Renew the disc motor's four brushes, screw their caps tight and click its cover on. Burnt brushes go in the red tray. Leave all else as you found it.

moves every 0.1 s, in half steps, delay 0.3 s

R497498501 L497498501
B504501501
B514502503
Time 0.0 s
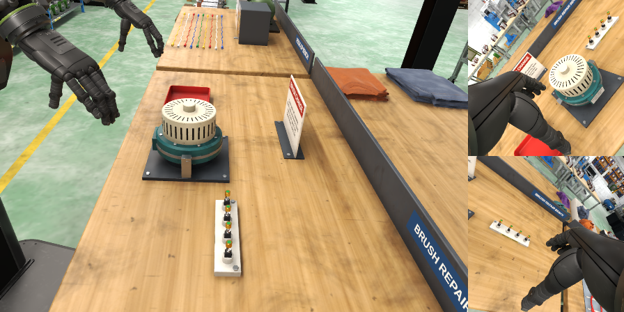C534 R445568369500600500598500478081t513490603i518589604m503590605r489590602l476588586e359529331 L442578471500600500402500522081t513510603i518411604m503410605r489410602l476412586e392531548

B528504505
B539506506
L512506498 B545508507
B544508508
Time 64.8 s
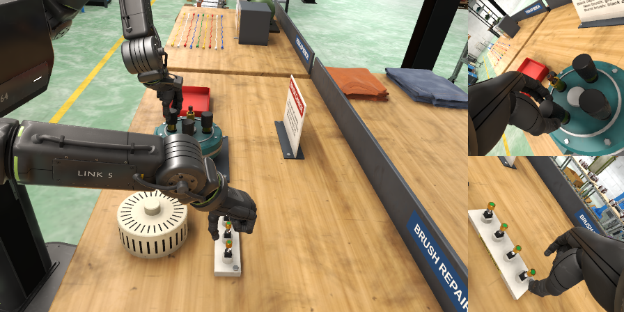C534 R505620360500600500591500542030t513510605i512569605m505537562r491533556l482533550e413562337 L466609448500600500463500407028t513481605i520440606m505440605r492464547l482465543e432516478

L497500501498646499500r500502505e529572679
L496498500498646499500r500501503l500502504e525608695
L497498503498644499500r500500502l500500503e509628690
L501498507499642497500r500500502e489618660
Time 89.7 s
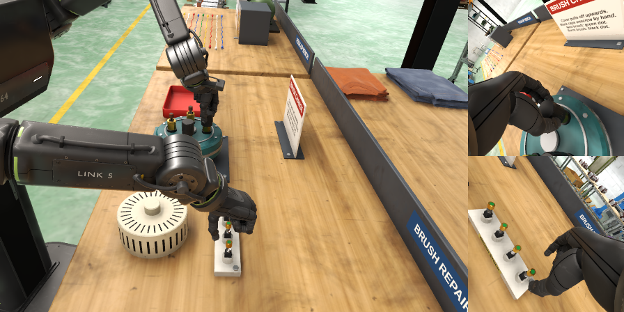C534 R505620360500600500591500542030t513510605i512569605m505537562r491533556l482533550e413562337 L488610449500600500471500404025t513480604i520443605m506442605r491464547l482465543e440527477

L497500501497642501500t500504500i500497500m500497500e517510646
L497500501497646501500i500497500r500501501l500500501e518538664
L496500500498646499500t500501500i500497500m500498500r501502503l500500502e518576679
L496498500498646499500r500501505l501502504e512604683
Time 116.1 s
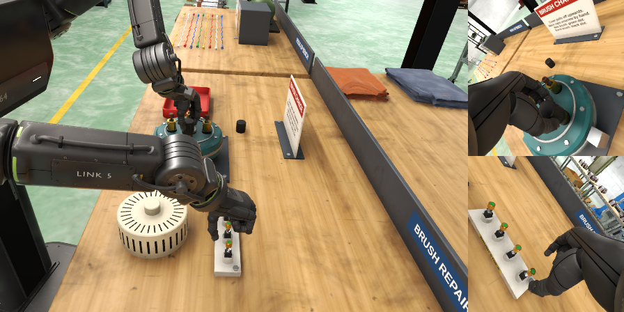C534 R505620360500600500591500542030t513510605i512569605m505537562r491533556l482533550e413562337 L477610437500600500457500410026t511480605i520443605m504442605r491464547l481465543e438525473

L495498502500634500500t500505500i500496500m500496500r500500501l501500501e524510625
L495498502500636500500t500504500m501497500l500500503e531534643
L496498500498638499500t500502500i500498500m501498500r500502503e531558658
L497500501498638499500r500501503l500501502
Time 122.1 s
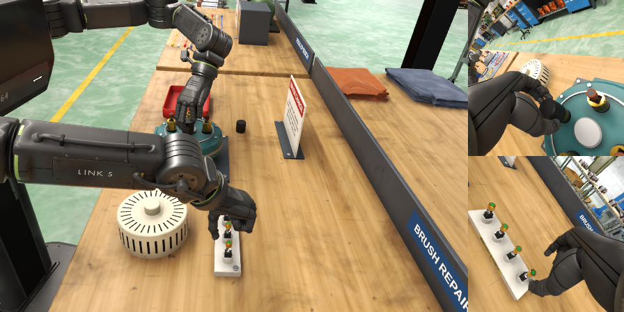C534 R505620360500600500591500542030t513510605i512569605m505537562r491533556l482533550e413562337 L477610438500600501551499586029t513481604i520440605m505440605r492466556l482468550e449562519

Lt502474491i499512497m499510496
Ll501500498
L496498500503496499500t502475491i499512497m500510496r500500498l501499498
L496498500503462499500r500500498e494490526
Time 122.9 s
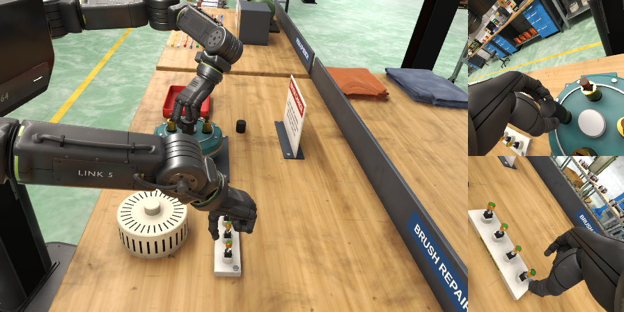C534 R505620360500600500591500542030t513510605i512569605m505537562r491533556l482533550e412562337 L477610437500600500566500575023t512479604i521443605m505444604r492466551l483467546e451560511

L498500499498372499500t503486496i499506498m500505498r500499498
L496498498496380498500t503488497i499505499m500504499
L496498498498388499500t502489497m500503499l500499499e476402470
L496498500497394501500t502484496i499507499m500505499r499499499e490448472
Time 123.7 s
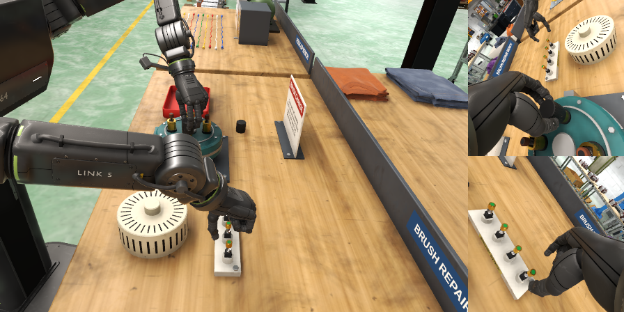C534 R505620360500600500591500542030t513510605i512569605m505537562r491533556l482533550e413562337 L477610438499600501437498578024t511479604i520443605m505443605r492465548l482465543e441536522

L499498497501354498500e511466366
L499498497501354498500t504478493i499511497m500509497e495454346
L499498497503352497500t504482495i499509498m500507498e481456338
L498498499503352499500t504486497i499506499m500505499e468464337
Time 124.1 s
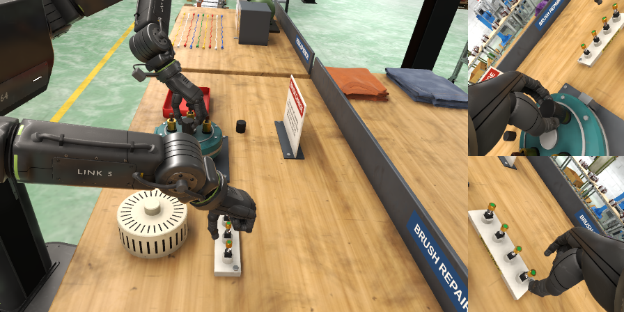C534 R505620360500600500591500542030t513510605i512569605m505537562r491533556l482533550e413562337 L477610438499600500403499523023t512479604i519443605m505444604r492464547l482465543e443533512

L498498499503352499500t504489498i499504499m500503499e466482347
L498500499503352499500t504491498i499503499m500502499e457494348
L497498497502378501500t502495499i500502500m500501500e457502369
L498498495500422500500t500499500i501500500m500500501
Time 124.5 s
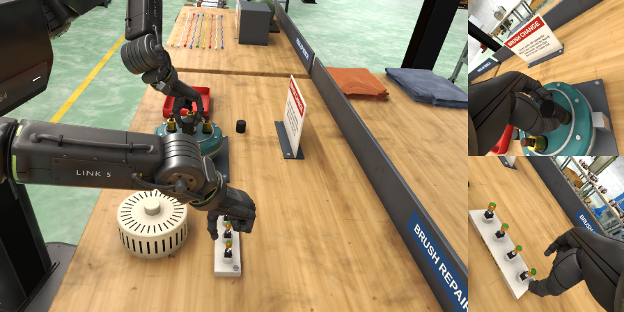C534 R505620360500600500591500542030t513510605i512569605m505537562r491533556l482533550e413562337 L477609438500600499424499435024t512480605i520443605m505444605r492464547l482465543e441526487

L497498497500490500500t499500500i500499500m500499500e490500476
L496500500499558502500t500501500i500498500m500499499e515496543
L496500500499608502500t500502500i500497500m500499499e524488584
L496498500499634502500t500503500i500497500m500498500e523486605
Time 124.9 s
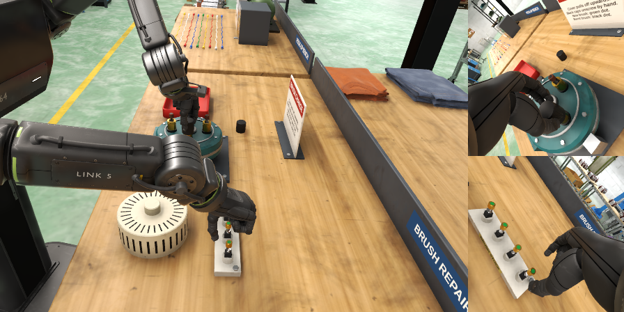C534 R505620360500600500591500542030t513510605i512569605m505537562r491533556l482533550e413562337 L477609437500600500475500403026t512481605i520443605m505442605r492464547l482465543e435524466

L496496498500642500500t500505499i500496500m500496500r500501503l500500502e531502628
L496498500498644499500t501503500l500501502e528516640
L496500498498646499500t501501500m500498500r500501506l500502505e535546660
L497498501498646499500t501499500r500501504l500501503e527560663
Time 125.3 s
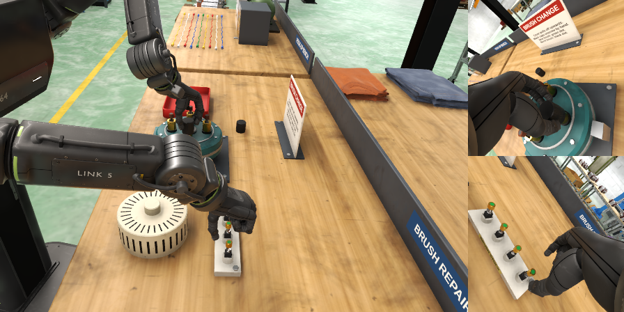C534 R505620360500600500591500542030t513510605i512569605m505537562r491533556l482533550e413562337 L478610437499600500428500431031t511483605i520440605m505440605r492464547l482465543e437522476

L497498503498646499500r500500503e520576660
L498498506498644499500r500500502l500500501
L500500506498640499500l500500501
L500498504498632499500r500500502l500500501
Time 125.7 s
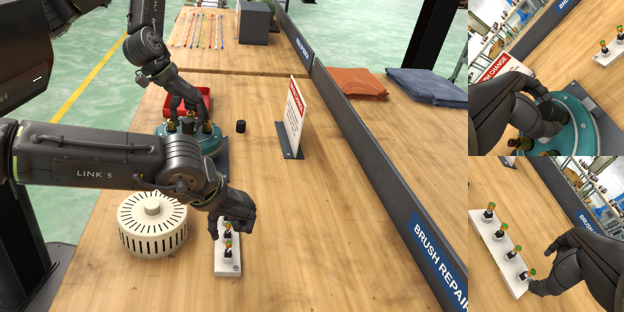C534 R505620360500600500591500542030t513510605i512569605m505537562r491533556l482533550e413562337 L477609437499600500400499507036t512485604i520437605m505437605r492466553l482467547e442527501

L502498501498622499500l501500501e506572559
L505498498496620498500r500501501l501500501e520616550
L504500500496622500500e531644530
L503500503497630503500l500500501
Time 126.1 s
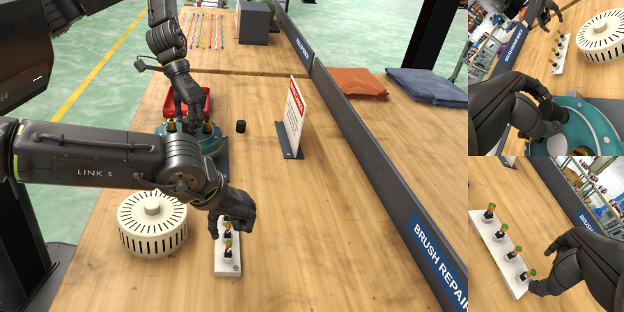C534 R505620360500600500591500542030t513510605i512569605m505537562r491533556l482533550e413562337 L476610437499600502436498576035t513485604i520437605m505437605r492466555l482467548e441535520

L500500504497638503500t500499500i500501500
L497498503497644503500t500495500i500505500m500504500e539570423
L494498498497644503500e536534398
L494498498497612503500t500496500i500505500m500504500
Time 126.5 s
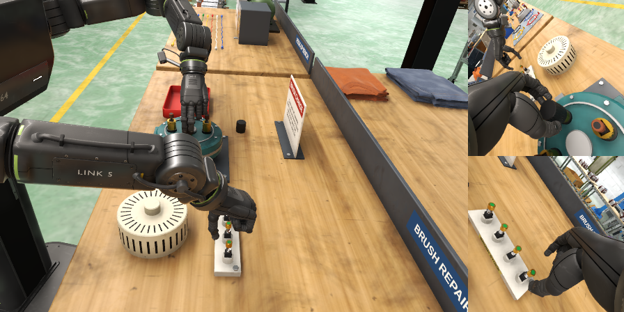C534 R505620360500600500591500542030t513510605i512569605m505537562r491533556l482533550e413562337 L478609437500600502500498600035t513485604i520437605m505437605r492467555l482467549e445554526

L496498498497566501500t500496500i500499500m500504500
L497498501500496500500t500501500m500504500e497490501
L497498503501430498500i500498500m500504500e485480550
L497498503501384498500t500498500i500502500m500499500
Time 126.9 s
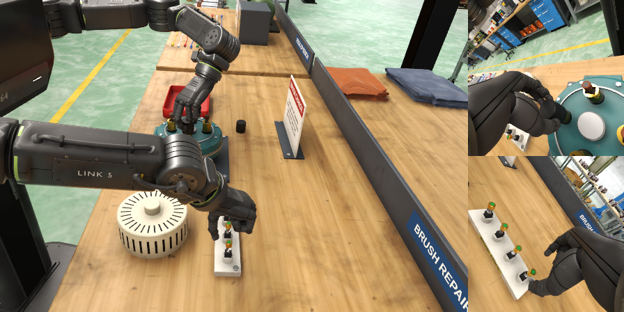C534 R505620360500600500591500542030t513510605i512569605m505537562r491533556l482533550e413562337 L477609437500600500568500574027t513481604i520442605m505442605r492467555l482467550e451562513

L497498503500362500500t501488498i499507499m500504499r500500499l500500499e465452583
L497498501498360499500t502478494i499511497m500509496r500500497l500500498
L497498501496364498500t503473490i498513496m499513494e465406533
L496496498496372498500t503475491l501500498
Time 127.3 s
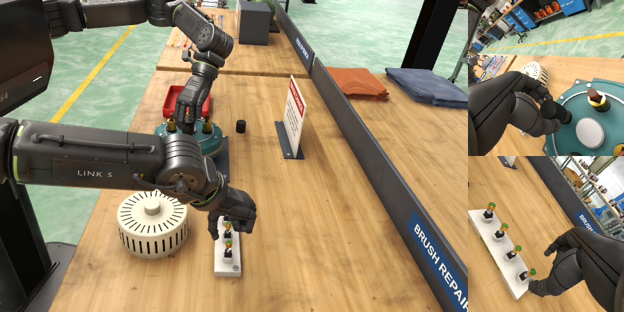C534 R505620360500600500591500542030t513510605i512569605m505537562r491533556l482533550e412562337 L477609437501600501537498593027t513481605i520441605m505443605r492467555l482467550e449560518

L494496500496378498500t504474491i498513496m499513495r500500498l501499498e481426488
L496496498496382500500r500500498
L496496498496374498500r500500498l500500498
L499496497497366497500
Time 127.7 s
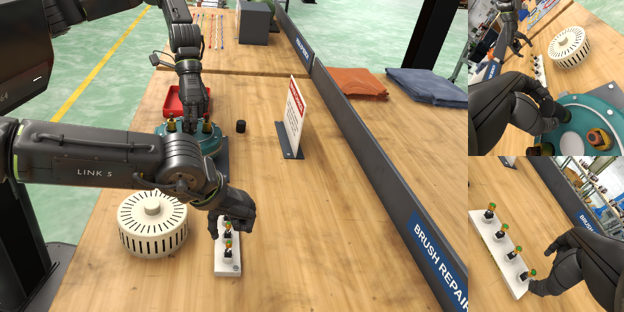C534 R505620360500600500591500542030t513510605i512569605m505537562r491533556l482533550e413562337 L477610438500600502461498592023t512478604i520443605m505444604r492467553l482467547e443546525

L499496497499358497500r500500498l500500498e523476403
L497496497499354497500e515452372
L497494497501354498500e493422341
L499492497502352496500r500499499l500499499e475418327
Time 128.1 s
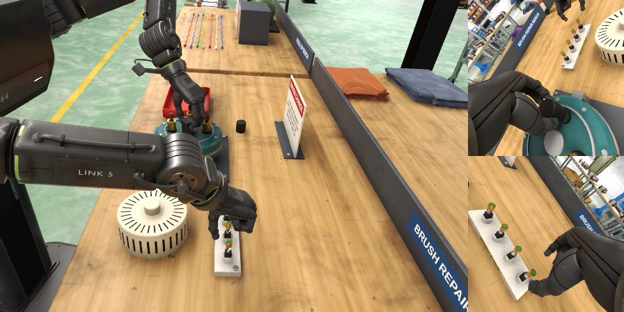C534 R505620360500600500591500542030t513510605i512569605m505537562r491533556l482533550e413562337 L477610438499600500410499544023t511478604i520443605m505444605r492467550l482466545e443539520

L498492499503352497500e463436329
L498490499503352497500e462462341
L498488499503354499500e458480350
L498488499503358499500t507474490r500499499e450490351
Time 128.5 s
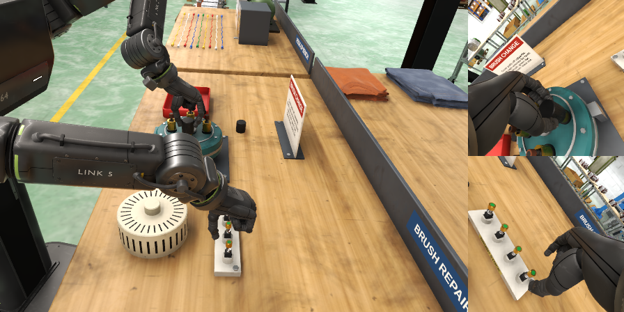C534 R505620360500600500591500542030t513510605i512569605m505537562r491533556l482533550e413562337 L477610438498600499404498473023t510479604i520443605m504444605r492466549l482466544e443529498

L496490498500396500500e456496386
L497492497500440500500e472502432
hold
L497498503500494500500t502474490r499499499
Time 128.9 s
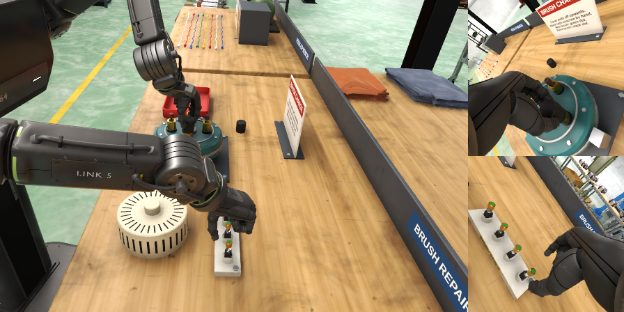C534 R505620360500600500591500542030t513510605i512569605m505537562r491533556l482533550e413562337 L477609438500600500464500407023t513479604i520443605m504445605r492465548l482465543e437523473

Lt500481494i499511498m500509497l500500499
L497500501t499482495i499510498m500508497
L497490501500504500500
L497470501500514500500
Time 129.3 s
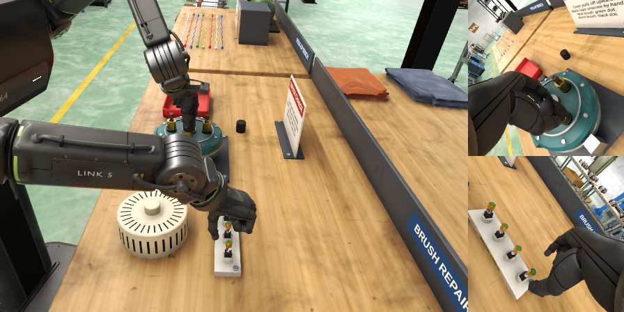C534 R505620360500600500591500542030t513510605i512569605m505537562r491533556l482533550e413562337 L477608437500600500480500402023t515478604i520442605m504444605r492464547l482465543e433523464

L500446506500526500500
L502428516500538500500e486460548
L509432536500548500500t501480494i498510497m500509497e496460576
L523452570500554500500t502477492i498512496m500510496
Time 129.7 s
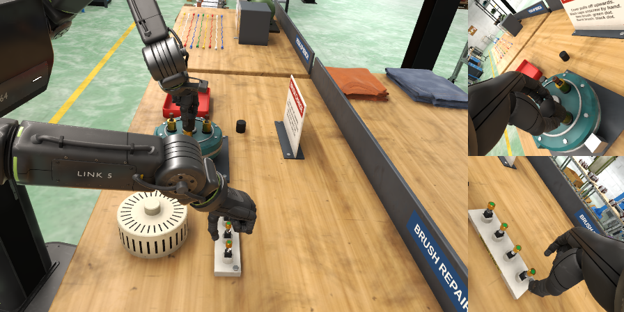C534 R505620360500600500591500542030t513510605i512569605m505537562r491533556l482533550e413562337 L477605437500600500476500403023t513479605i520442605m505444605r491464547l482465542e433522465

L537476602500560500500t502475491i498513496m500512495
L547490630500566500500t502474490e511488656
L553498643500572500500e508504679
L552504650500576500500e507538707
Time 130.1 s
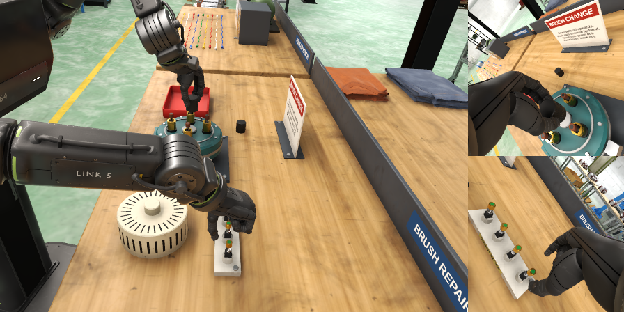C534 R505620360500600500591500542030t513510605i512569605m505537562r491533556l482533550e413562337 L480595444500600500450500413023t513479604i520443605m505444605r491464547l482465542e431515476

L551520647500582500500e504578723
L550544640500588500500e496622728
L545574625500592500500e489660708
L536606600499594497500e482676668
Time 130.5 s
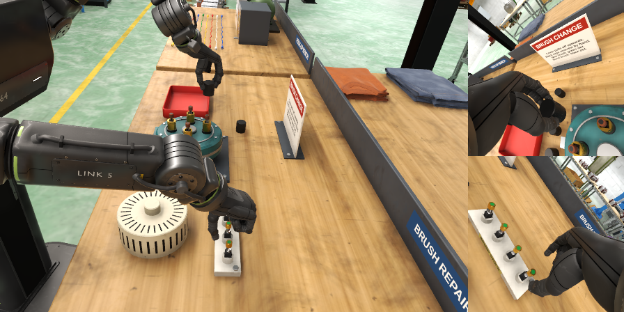C534 R505620360500600500591500542030t513510605i512569605m505537562r491533556l482533550e413562337 L488595464500600500423500436023t512478604i520443605m505444605r491464547l482465542e431514504

L523630570499590497500e479670623
L511644541500584496500e485652578
L504638521502572496500e492628544
L501618509501556498500
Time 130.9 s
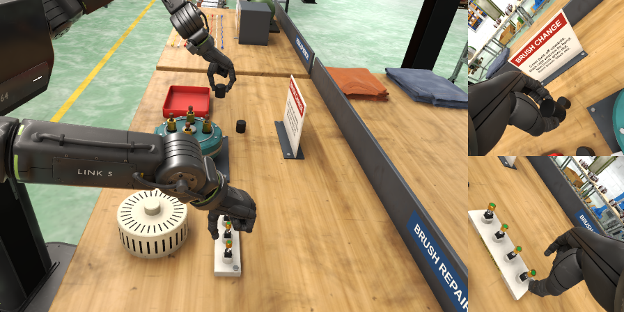C534 R505620360500600500591500542030t513510605i512569605m505537562r491533556l482533550e413562337 L496608486499600500401498490023t512478604i520443605m505444605r491464547l482465542e430537539

L498590504498538499500
L497562501498520499500
L496540498t501485496i499508498m500507497
Lt500499500i500501500m500501500
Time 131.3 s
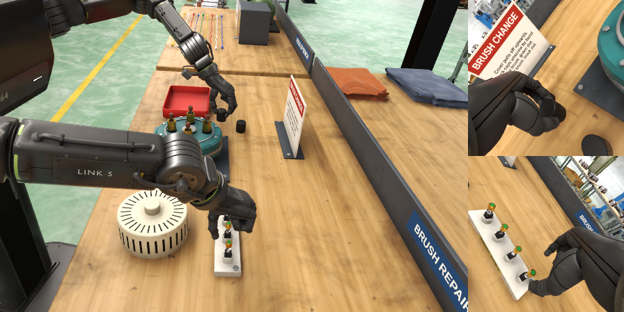C534 R505620360500600500591500542030t513510605i512569605m505537562r491533556l482533550e413562337 L497628490500600501404499527023t512478604i520443605m505444605r491464547l482465542e428558550

Lt500501500i500499500m500499500
Lt500501500i500498500m500498500
Lt500501500i500498500m500498500
Lt500502500i500497500m500498500
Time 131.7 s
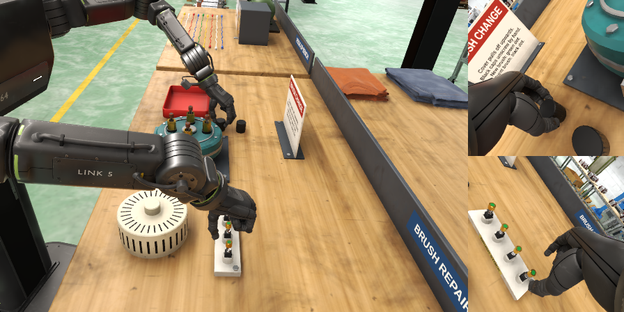C534 R505620360500600500591500542030t513510605i512569605m505537562r491533556l482533550e413562337 L497636490500600500406500535025t512480605i520442605m504443605r491464547l482465542e428562550

Lt500507500i500493500m500493500r500500501l500500502
Li500495500r500502505l500501502
Lt500504500m501495500r500501504l501502505
Ll500501503
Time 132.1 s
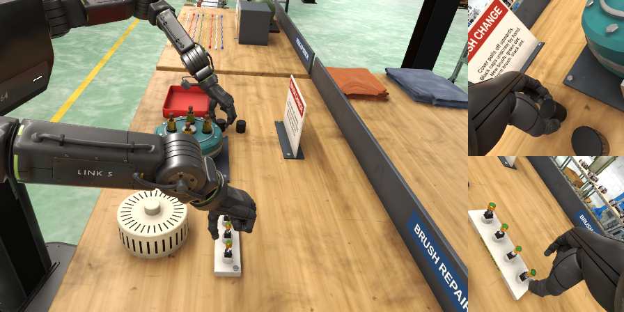C534 R505620360500600500591500542030t513510605i512569605m505537562r491533556l482533550e413562337 L497637490500600500406500535030t512482605i520439605m505441605r491464547l482465542e428563550

Lr500502503l501502503
Rt500498500i501502500m500500503 Ll501501502
Rt500493501i503509501m499503517 Lr500501503l501501502
Rt500485500i505515500m499521536
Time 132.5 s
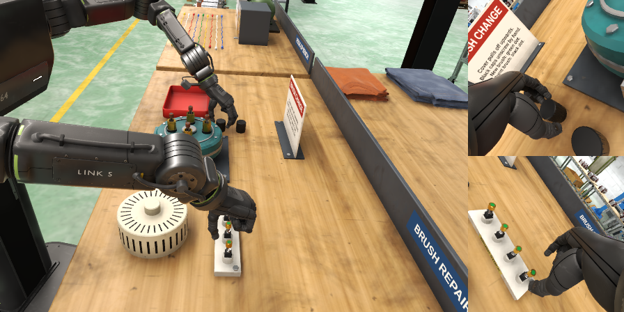C534 R505620360500600500591500542030t513510605i512569605m505537562r491533556l482533550e413562337 L497637490500600500406500535040t512487605i520435606m505435605r491465551l482467547e428563550

Rt500483498i505516498m500542537
Rt500487498i503511498m501543524 Lr500499501l500499501
Ri503506499m501534507
hold
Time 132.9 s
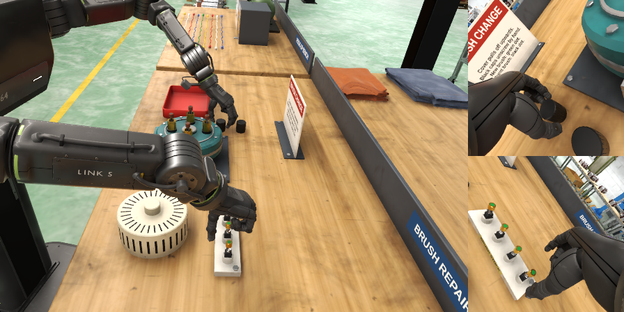C534 R505620360500600500591500542052t513499605i516581606m504546591r491533556l482533550e413562337 L497636490500600500406500535041t512487605i520435606m505434605r491467554l482468549e428563550

hold
Rt500506501i500498501m500498500 L498476499
Rt500512501i500493501m500490500 L498448499t501497500i500503500m500503500
R496496500500498500500t500515501i500488501m500488500 L498406499t501495500i500505500m500505500
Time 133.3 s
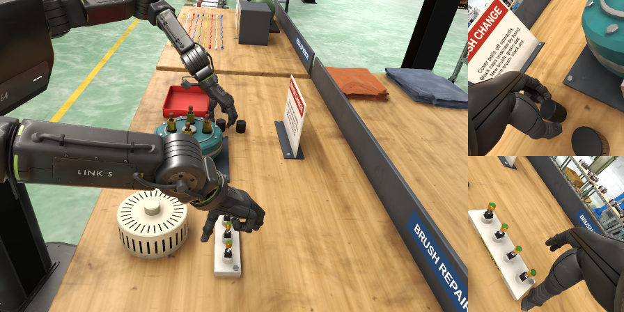C534 R505620360500600500591500542081t513490603i520589604m505588605r491533556l482533550e413562337 L497637490500600500406500535041t512487605i520435606m505434605r491466555l482467550e428563550

Rt500513500i500488500m500488500 L494374493t500495500i500505500m500505500
Rt500512500i500490500m500488500 L488354476t500495500i500506500m500505500e488450502
Rt500514500i500490500m500488500 L479350452t500496500i500506500m500505500e501444487
R498500499t500515500i500489500m500488500 L467370419t500495500i500504500m500504500e516440472
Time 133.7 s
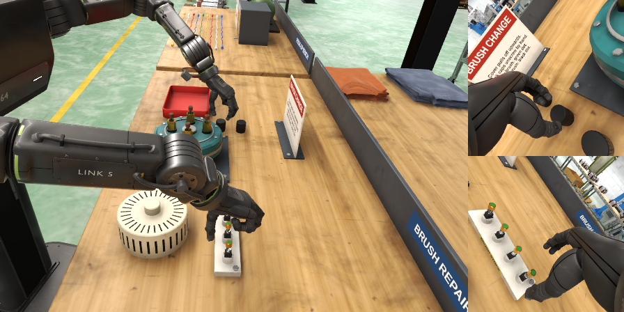C534 R505620360500600500590500543067t513501605i520581606m505580605r491533556l482533550e413562337 L497630490500600500406500535036t513485605i520437606m505437605r491466555l482467550e427560551

Ri500489500m500488500 L454398387t500498499m500501499e533440453
Rt500503500i500488500m500495500 L444436364t500495499i500503499m500503499r500500499l500500499e551446430
Rt500502500i500494500m500495500 L439464351t500499500i500501500m500501500r500500501l501500500e560450413
Ri500499500m500498500 L437486346t500496500i500502500m500502500r500500499l500500499e564456399
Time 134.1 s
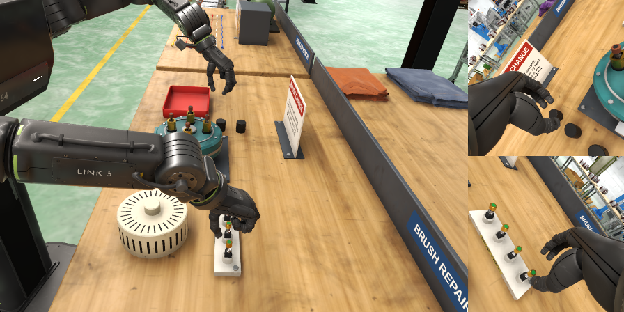C534 R505620360500600500590500543033t513519605i520565606m505563605r491533556l482533550e413562337 L494604481500600500406500535023t513479605i520444606m505443605r491466555l482467550e426552550

Rt500505499i500499499m500496499r500501498l500500499 L438496346i500501500r500500498l500500498e564464388
Rt500501500i500498500m500499500r500500499l500500501 L443502361t500501500i500499500m500499500r500500501l500500501e554470391
Rt500503499i500496499m500498499r500500499l500500499 L453506385e543480403
Rt500499500i500499500m500500501r500500501l500500501 L467518423r500500502
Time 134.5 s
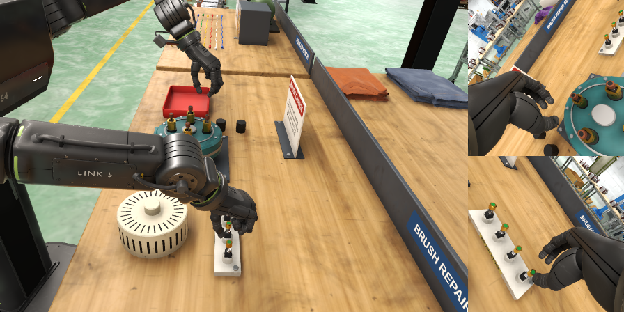C534 R505620360500600500590500543023t513522605i520558606m505557605r491533556l482533550e413562337 L485598457500600501406500535018t513476604i520446605m505445605r491466555l482467549e434543538

L481528457
L489526485
Rm500500499
Rm500500499 L497504501
